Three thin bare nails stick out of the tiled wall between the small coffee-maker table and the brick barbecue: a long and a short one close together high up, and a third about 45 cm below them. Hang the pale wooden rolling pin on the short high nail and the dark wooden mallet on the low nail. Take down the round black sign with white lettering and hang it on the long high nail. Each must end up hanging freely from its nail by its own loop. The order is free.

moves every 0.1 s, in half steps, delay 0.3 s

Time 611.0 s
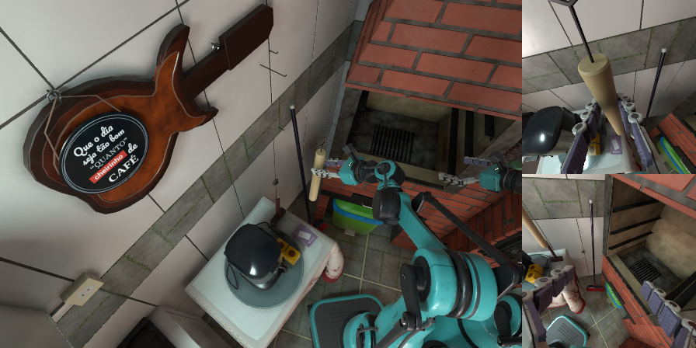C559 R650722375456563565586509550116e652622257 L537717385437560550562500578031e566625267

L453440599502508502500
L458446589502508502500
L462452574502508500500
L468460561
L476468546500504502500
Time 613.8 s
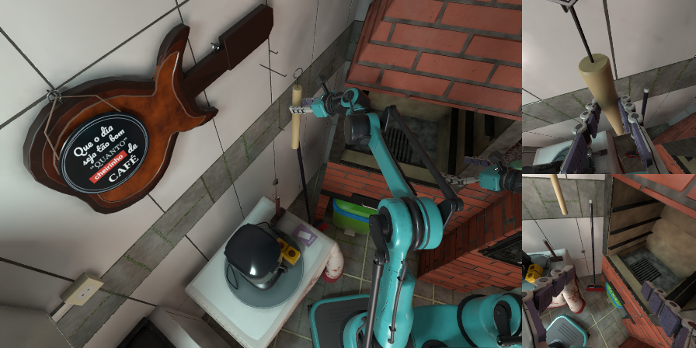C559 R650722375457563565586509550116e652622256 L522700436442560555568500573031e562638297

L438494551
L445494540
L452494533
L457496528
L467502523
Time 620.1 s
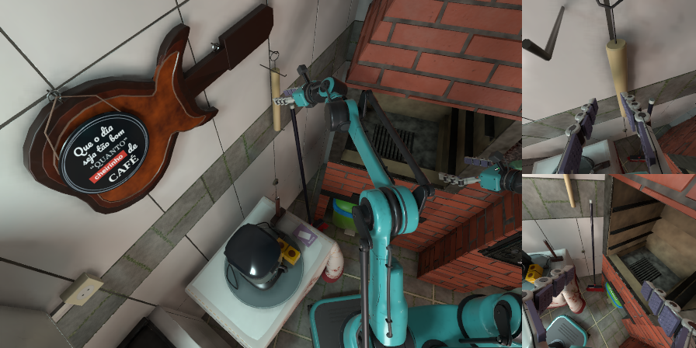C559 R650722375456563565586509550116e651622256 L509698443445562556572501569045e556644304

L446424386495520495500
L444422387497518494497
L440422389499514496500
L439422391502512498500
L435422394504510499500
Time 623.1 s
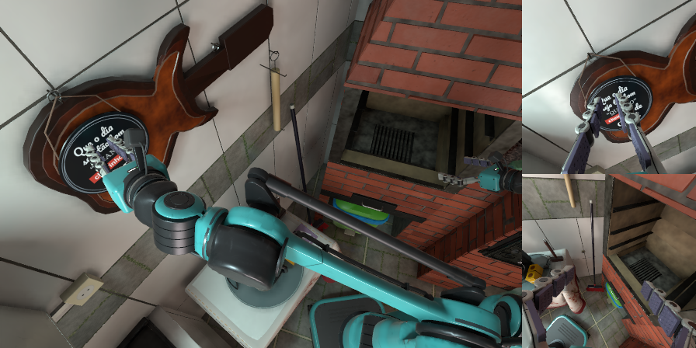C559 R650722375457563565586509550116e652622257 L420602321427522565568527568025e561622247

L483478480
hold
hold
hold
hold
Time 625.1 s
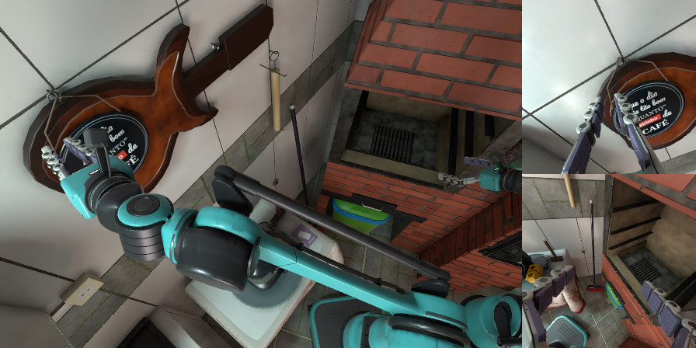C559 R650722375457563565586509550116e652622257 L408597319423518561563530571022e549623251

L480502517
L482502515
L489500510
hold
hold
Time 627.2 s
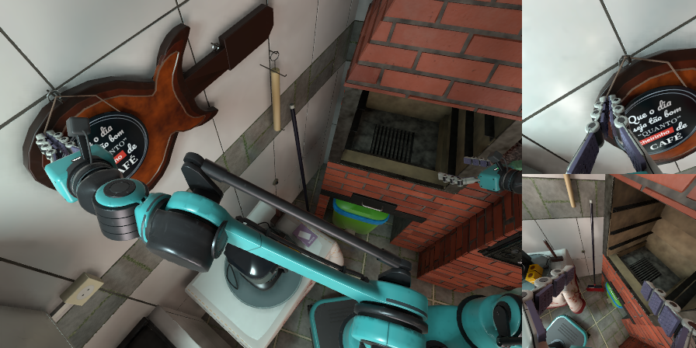C559 R650722375457563565586508550116e652622257 L400598325423517562564531570002e541625254

L531460476
L548470467
L567490477
L580508497
L593530530
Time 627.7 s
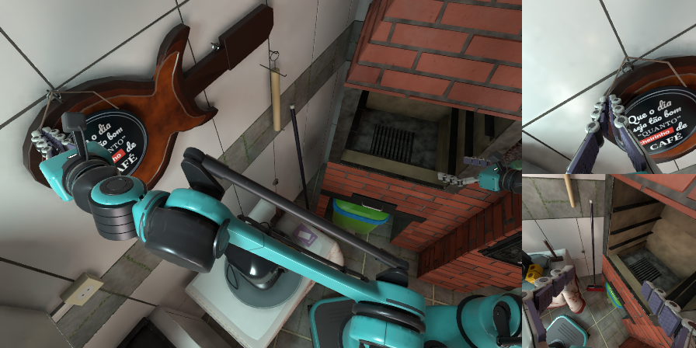C559 R650722375457563565586508550116e652622257 L403594323423518562564531570002e543625253

L598548553
L602562567
L602566569
L602566565
L597564561
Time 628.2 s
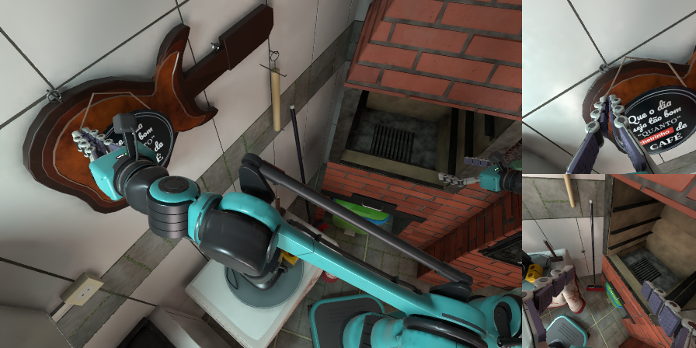C559 R650722375457563565586508550116e652622257 L421601329423517561563531571002e561622247

L591560558
L585558557502500498500
L578556556
L581558558
L583560559
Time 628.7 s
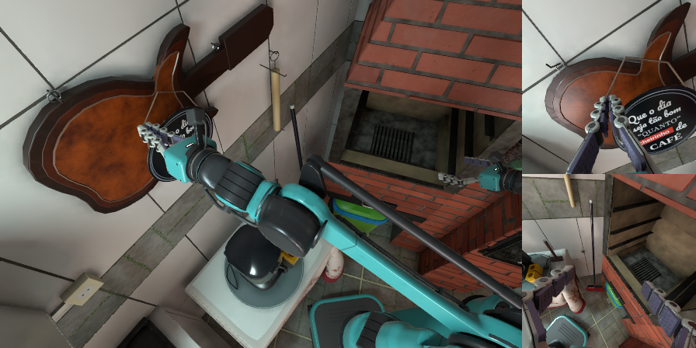C559 R650722375457563565586508550116e652622257 L440615342423517561563531571002e572623239

L589564562
L592566568
L597570571
L595570574
L595572576
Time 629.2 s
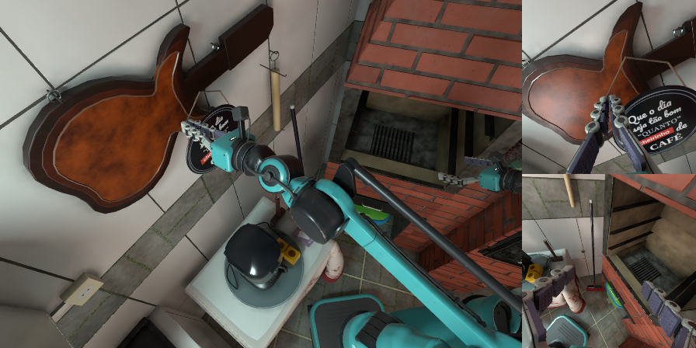C559 R650722375457563565586508550116e652622257 L455627354423517561563531571002e574624234

L593572576
L594572578
L592572580
L590572580
L588572583
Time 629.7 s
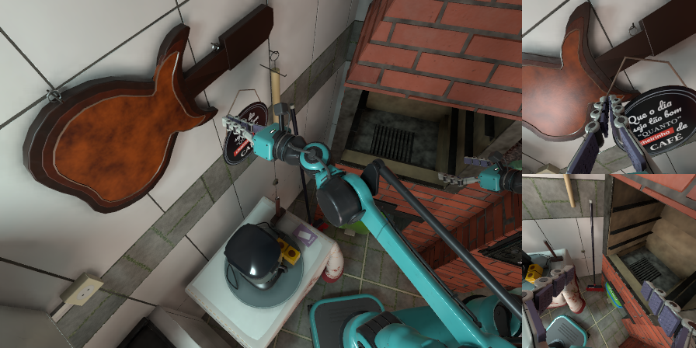C559 R650722375457563565586508550116e652622257 L474643370422516561563531572002e569623233

L586572585
L585570589
L584568593
L580566596502502498500
L572560597
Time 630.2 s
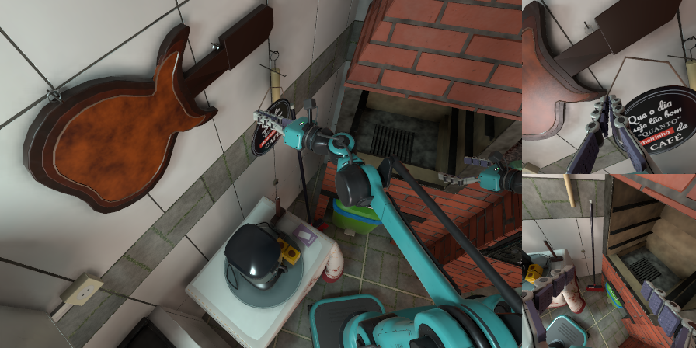C559 R650722375457563565586508550116e652622257 L494660389423516561563530572002e562622249

L562552594
L548542586
L537532578
L527522563
L517512548
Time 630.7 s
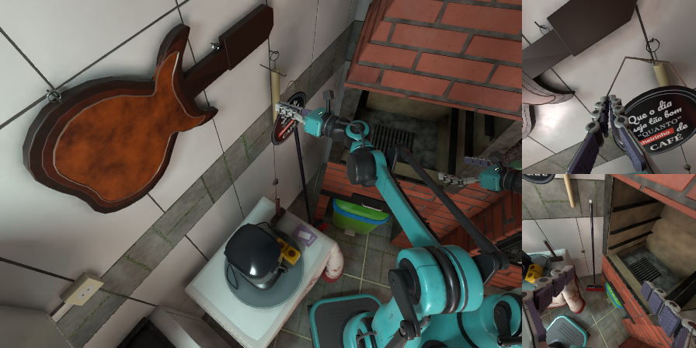C559 R650722375457563565586509550116e652622256 L508672410423516561563530572002e562626271

L510506529
L504500512
hold
hold
hold
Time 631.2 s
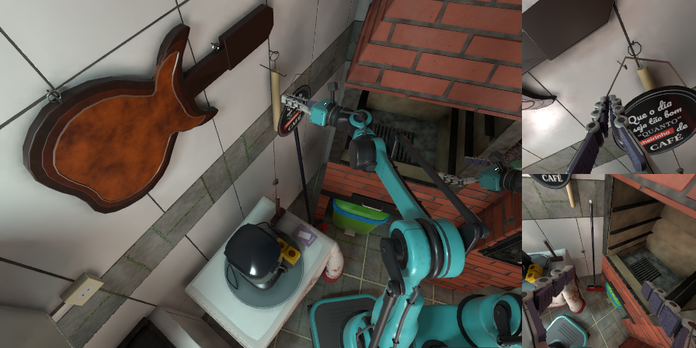C559 R650722375457563565586509550116e651622256 L512676420423517562564530571002e562629281

hold
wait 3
L495496497
hold
hold
hold
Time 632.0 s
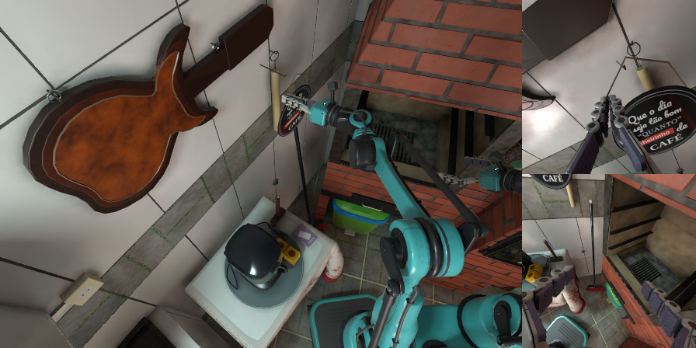C559 R650722375457563565586509550116e652622256 L512676420423517562564529571002e562629281

hold
L487498506
L474498516
L458500530
L449500537
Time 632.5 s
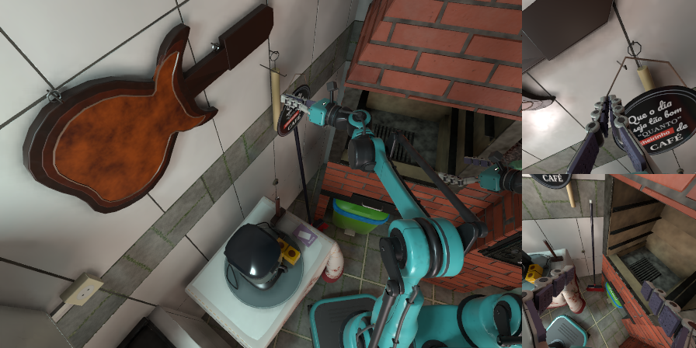C559 R650722375457563565586509550116e652622256 L511676420423517562564529571002e562629281

L449504537502498500500
L456506530
L470514518
L481520511
L492524503
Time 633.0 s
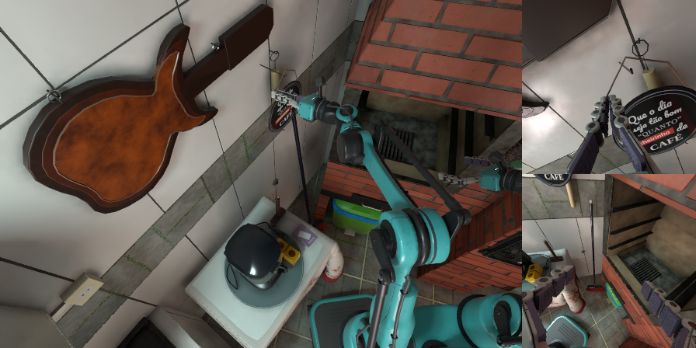C559 R650722375457563565586509550116e652622256 L502677428423517561563529572002e560633288

L496524501
L498516498500500498500
L499508496
L499500496
hold
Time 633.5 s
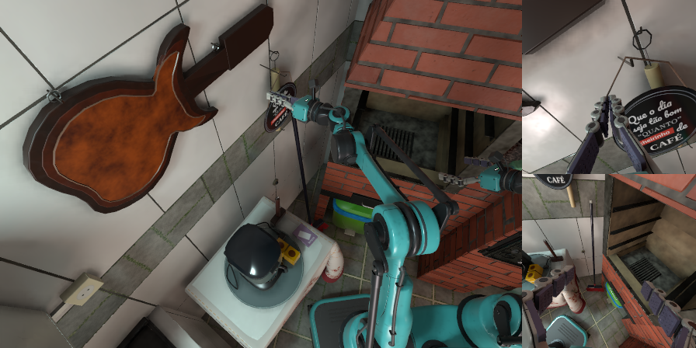C559 R650722375457563565586509550116e651622256 L500682430423516561563529572002e558635292

hold
hold
L499496496
hold
hold
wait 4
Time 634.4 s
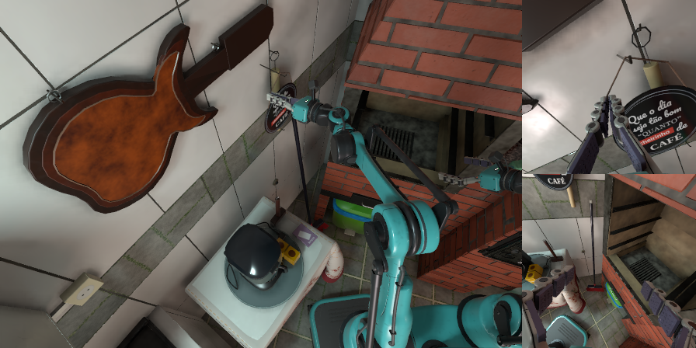C559 R650722375457563565586509550116e652622256 L500682430423517561563529572002e558635292

hold
L499496496500500500520
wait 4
L500498498
hold
hold
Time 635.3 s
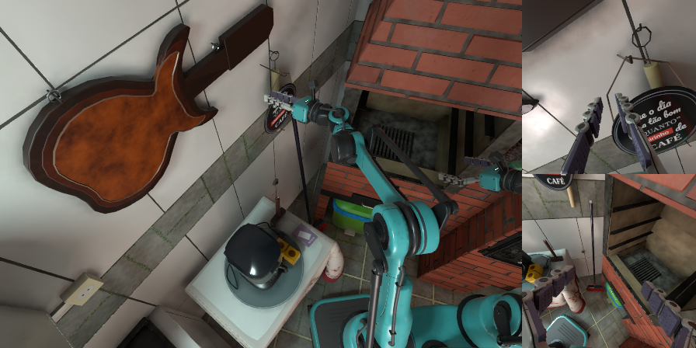C559 R650722375457563565586509550116e651622256 L500682429423517561563529572026e558635292

hold
L514496484
L528500470
L544516450498502498500
L547538433495504495510
L543564417490506487500
L534586407485508478518
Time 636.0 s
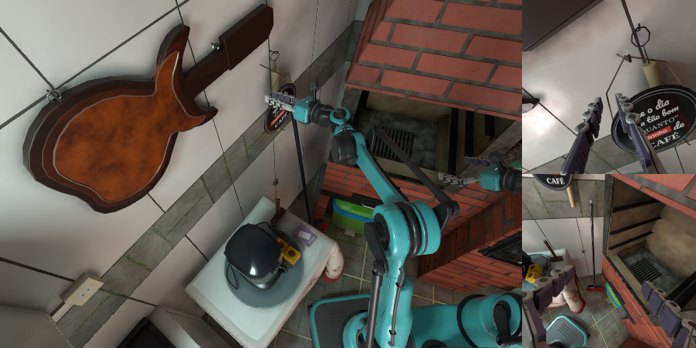C559 R650722375457563564586509550116e651622256 L502683427423517561563529572026e560633289

L523600404482510472500
L515608403480510470508
L509612406482510470500
L504616409482508470507
L500618413484508470500
